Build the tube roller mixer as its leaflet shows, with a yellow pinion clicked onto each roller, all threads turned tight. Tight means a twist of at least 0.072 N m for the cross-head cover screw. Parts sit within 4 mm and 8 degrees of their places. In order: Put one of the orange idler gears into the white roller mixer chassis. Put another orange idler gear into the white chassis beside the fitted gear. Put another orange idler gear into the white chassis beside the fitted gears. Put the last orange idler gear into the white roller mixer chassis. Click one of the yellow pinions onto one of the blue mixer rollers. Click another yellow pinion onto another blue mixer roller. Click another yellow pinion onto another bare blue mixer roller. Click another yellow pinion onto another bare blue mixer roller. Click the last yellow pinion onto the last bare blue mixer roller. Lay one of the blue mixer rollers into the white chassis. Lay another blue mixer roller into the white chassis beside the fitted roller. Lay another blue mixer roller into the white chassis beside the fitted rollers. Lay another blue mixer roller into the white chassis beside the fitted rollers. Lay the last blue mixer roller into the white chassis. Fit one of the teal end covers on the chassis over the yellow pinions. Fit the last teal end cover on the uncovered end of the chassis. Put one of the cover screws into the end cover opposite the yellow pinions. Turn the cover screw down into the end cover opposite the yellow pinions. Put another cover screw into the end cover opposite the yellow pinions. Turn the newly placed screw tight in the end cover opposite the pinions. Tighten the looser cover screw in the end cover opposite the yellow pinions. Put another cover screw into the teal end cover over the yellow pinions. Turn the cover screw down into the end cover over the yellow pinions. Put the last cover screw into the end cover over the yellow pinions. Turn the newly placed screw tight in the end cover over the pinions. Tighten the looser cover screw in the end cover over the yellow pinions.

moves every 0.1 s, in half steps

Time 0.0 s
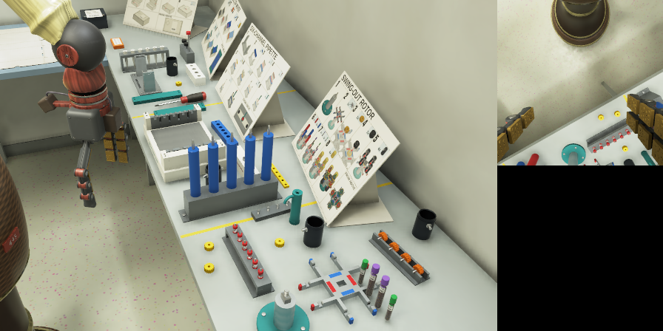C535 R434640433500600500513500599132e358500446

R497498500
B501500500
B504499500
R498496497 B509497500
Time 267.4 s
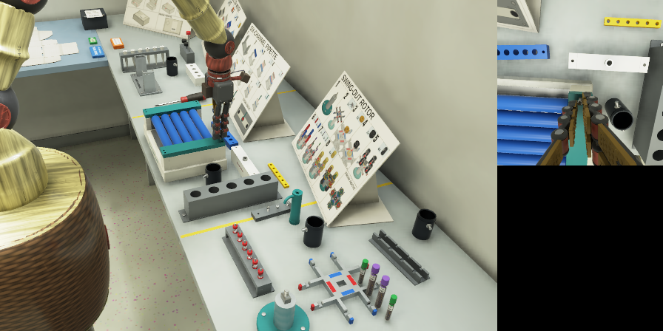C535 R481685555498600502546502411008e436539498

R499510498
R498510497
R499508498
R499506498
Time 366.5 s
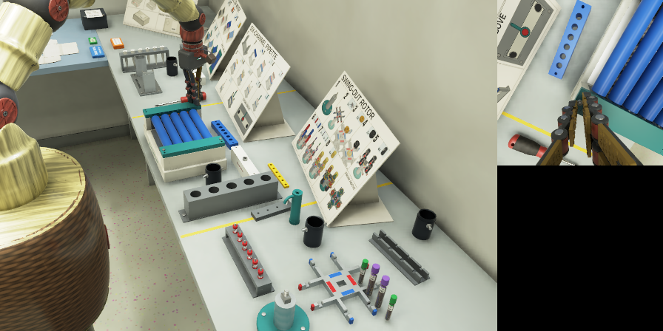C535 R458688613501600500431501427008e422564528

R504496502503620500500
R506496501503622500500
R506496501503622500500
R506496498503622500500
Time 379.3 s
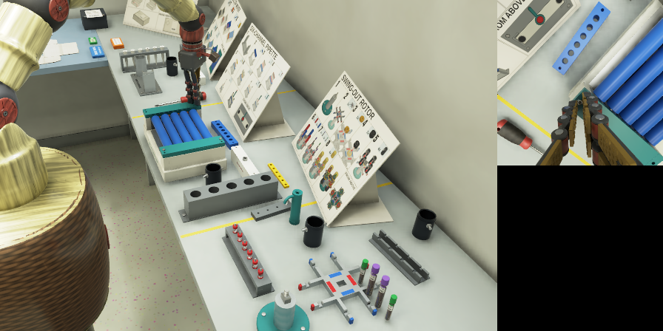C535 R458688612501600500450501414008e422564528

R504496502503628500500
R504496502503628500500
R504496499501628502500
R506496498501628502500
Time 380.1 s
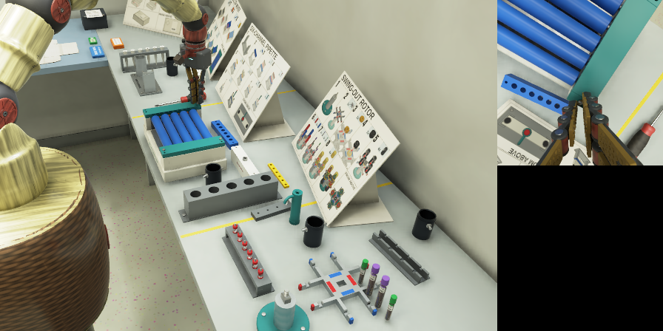C535 R461688613501600500425500566008e423565528

R503496490503628500500
R500496490502628499500
R500496490500628500500
R497496490501628502500
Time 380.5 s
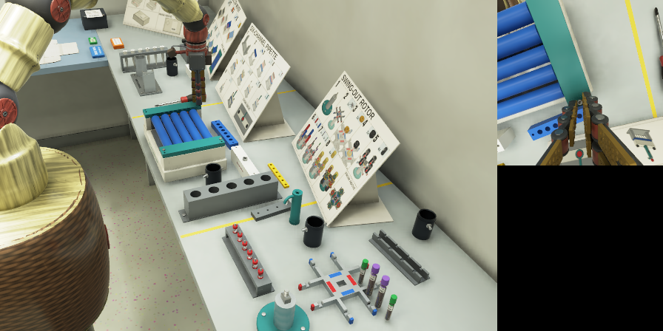C535 R461688612501600500503500600008e423564528

R496496491503628500500
R496496491502628499500
R494496492500628500500
R492496493501628502505
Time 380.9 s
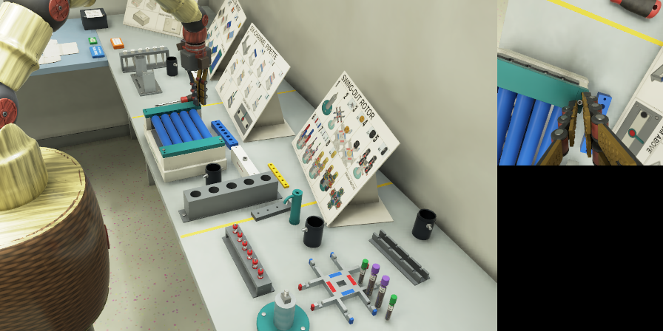C535 R461688610501600501579499562008e423563527

R491496494501628502500
R492496496503620500500
R493496498500580500500
R496496498500526500500
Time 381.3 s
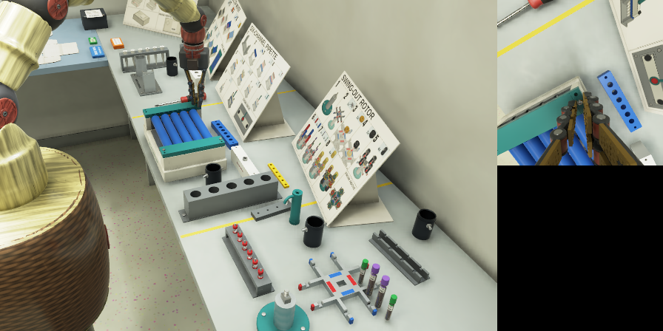C535 R459688610501600501599499490013e422562527

R500498497500458500500
R505498496500406500500
R508498497500378500500
R506498498499372498500
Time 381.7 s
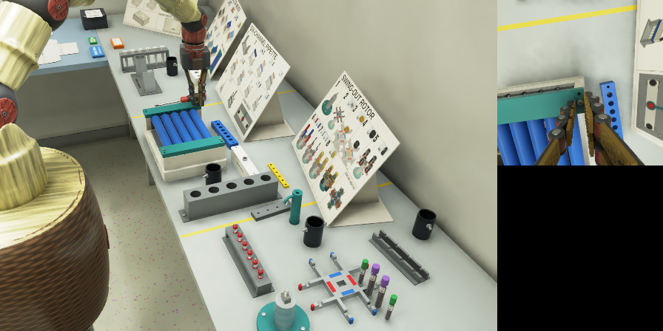C535 R460688610500600501592499538013e423562527

R506498501499372498500
R504498502499372498500
R502498503500372500500
R501498504500372500500
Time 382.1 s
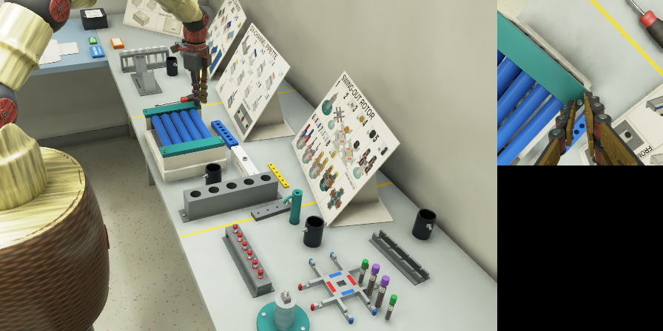C535 R461688611501600500540499592013e423563528

R500498503499370498500
R498498504499370498500
R495498504500372500500
R492498503500372500500
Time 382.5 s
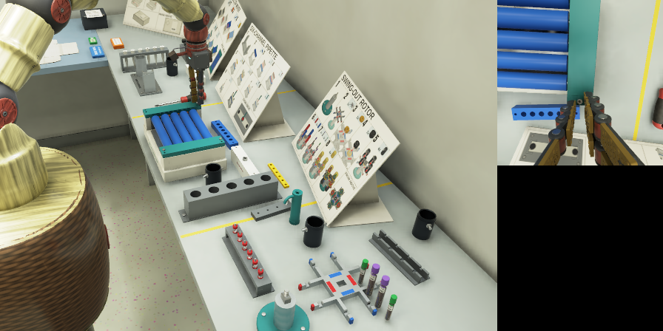C535 R461688612501600501454500589013e423565528

R492498499499372498500
R490498497499372498500
R490498497499372498500
R492498496500372500500
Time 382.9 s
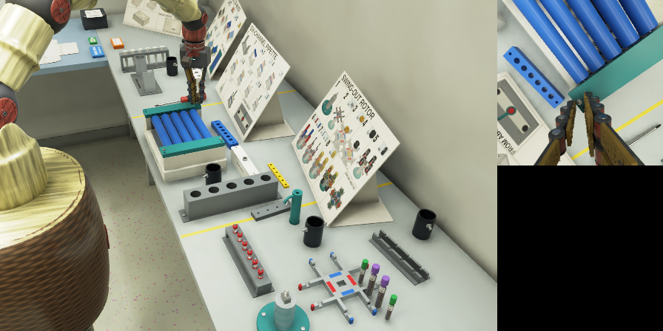C535 R460688613501600500401501510013e423565529

R494498495500372500500
R492498493500372500500
R492498493500372497500
R493498490500372497500
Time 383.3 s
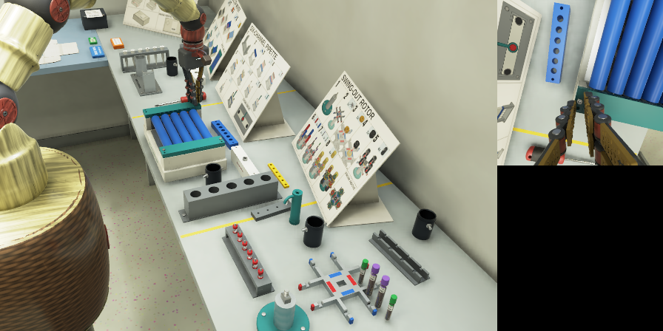C535 R458688613501600501429501430013e422564528

R496498488499370498500
R499498488499370498500
R501498489500372500500
R503498490499372498494
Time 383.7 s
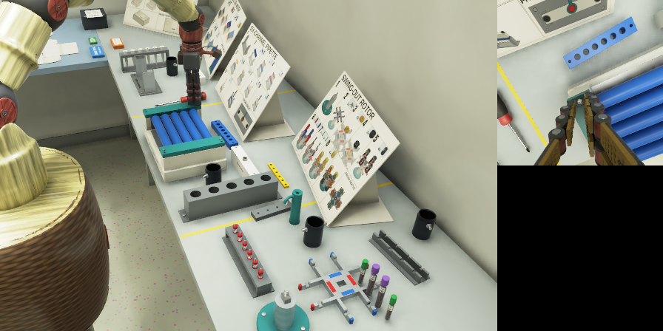C535 R458688611500600501509501400013e422562528

R503498490499372498500
R502498493500380497500
R500498493502420499500
hold
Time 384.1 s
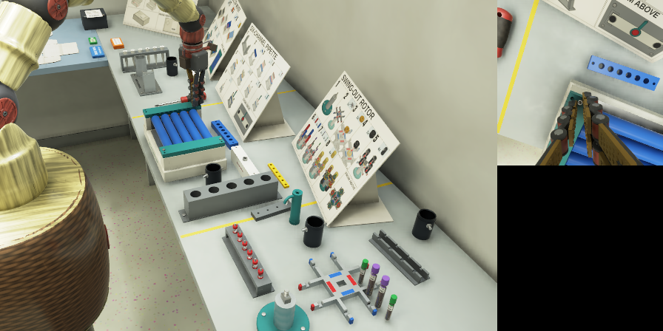C535 R459688610501600501575500434008e422562527

R498496497500494500500
hold
R498496497500500500497
hold
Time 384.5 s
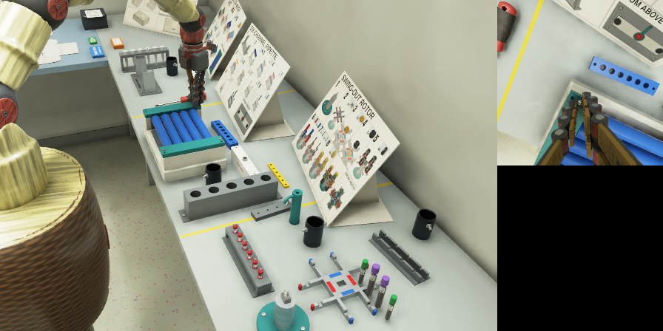C535 R459688610501600501577500437008e422562527

hold
R496496498500550500500
R494496502500598500500
R495496504500626500500
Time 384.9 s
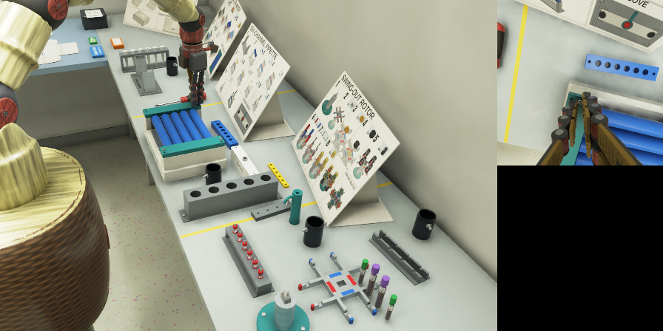C535 R458688611501600500554500416007e422562527

R495496504501628502500
R498496504503630500500
R499496506503630500500
R501496504503628500500
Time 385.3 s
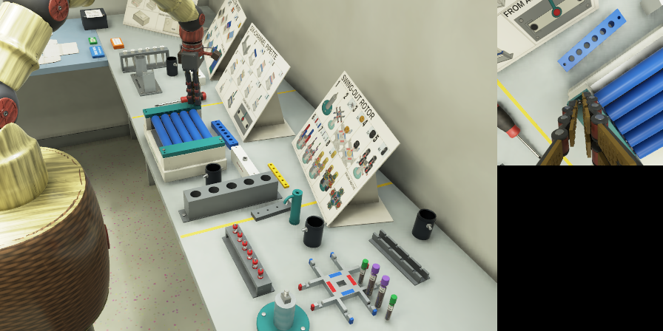C535 R458688612501600500470501405007e422563528

R502496503503628500500
R504496502503628500500
R504496502501628502500
R506496501501628502500
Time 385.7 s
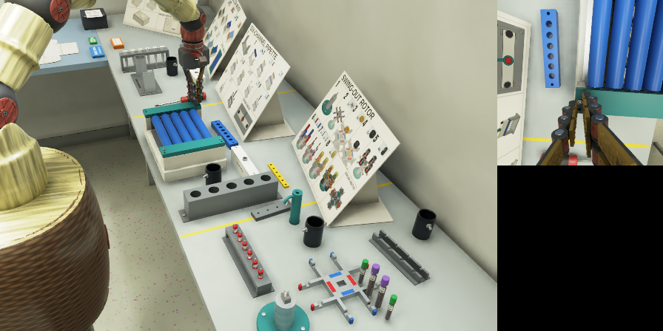C535 R459688613501600501412501453007e422564529

R506496498503628500500
R505496496502628499500
R506496495502628499500
R505496494503628500500
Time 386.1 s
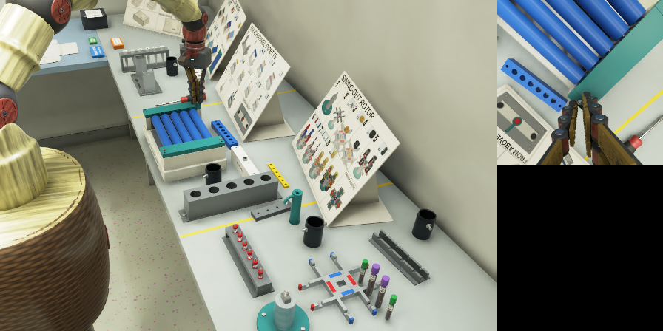C535 R460688613501600500412501548007e423565529

R504496492503628500500
R503496490503630500500
R501496492500630500500
R500496490500628500500
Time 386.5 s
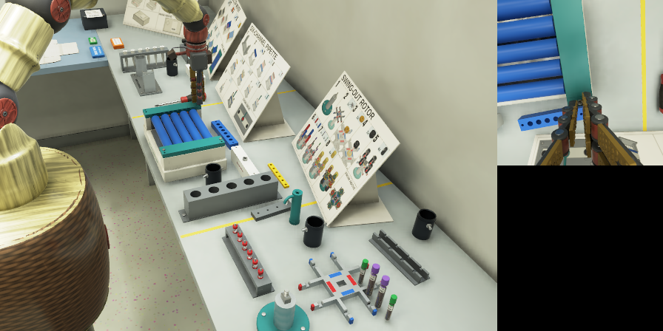C535 R461688612501600501482499598007e423564528

R497496490500628500500
R497496490503628500500
R496496491502628499500
R494496492500628500500
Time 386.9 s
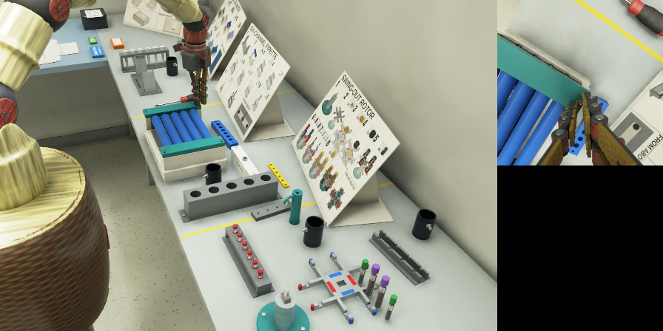C535 R461688611501600501564499577007e423563527

R492496493500628500505
R491496494503628500500
R491496494503620500500
R495496496500580500500
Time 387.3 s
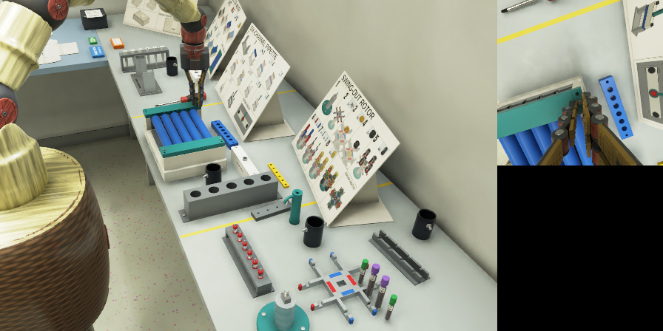C535 R460688610501600501600499502007e423562527

R496496498500534500500
R498498497
hold
hold
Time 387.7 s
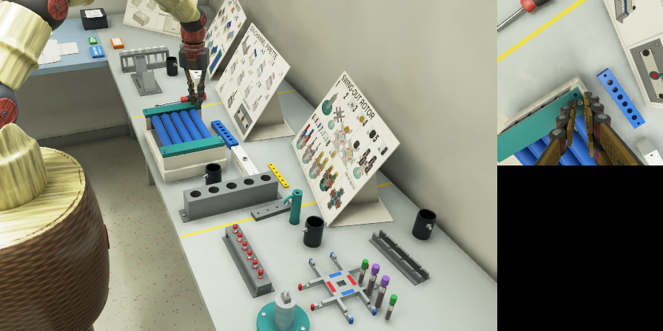C535 R459688610501600501599499486012e422562527

R499498496500500500500
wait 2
R498482497
R500464493500496500500
R506444485503482500500
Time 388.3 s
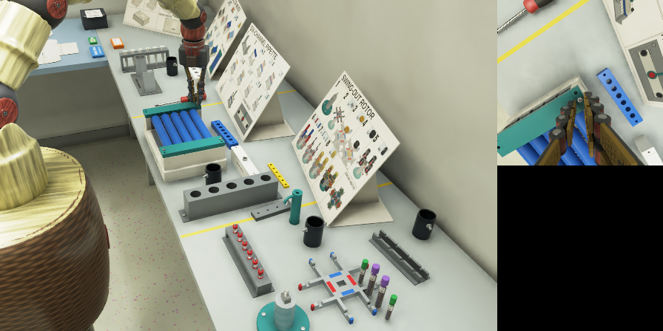C535 R460684610501600501599499488012e422560526

R520440470502468503510
R544454439504452505500
R567474410502440506500
R580490394502436506500
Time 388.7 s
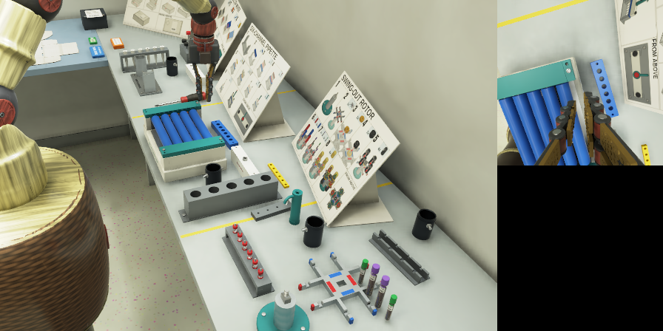C535 R469677597497600502597502523012e427550518

R581494392504436505500
R581496392504436505500
R580496391502434506500
R581494392502434506500
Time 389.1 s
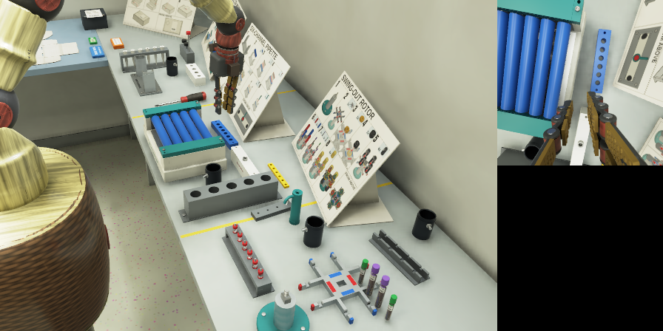C535 R486677576492600503578505562022e437545507

R580496391502436506500
R582496390504436505500
R582496390504436505500
R581496392504434505500
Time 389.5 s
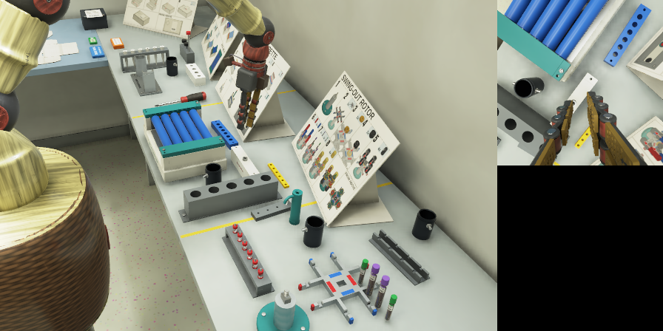C535 R502677554487599501544504590022e447544497

R581496392501434504500
R581496392501434504500
R582496390504436505500
R582496390504436505500
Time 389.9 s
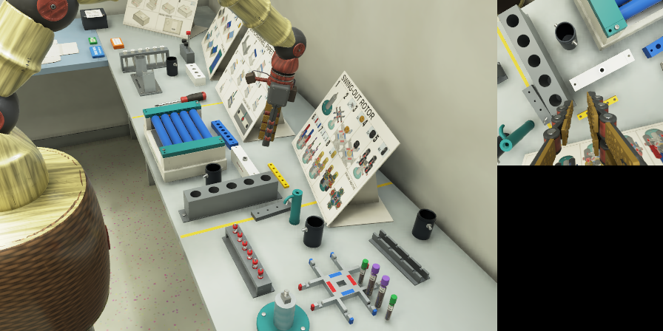C535 R519677532484599498501503600022e457546487

R580500391504436505500
R576518399502440503500
R569542409502446503500
R550572434501460502500
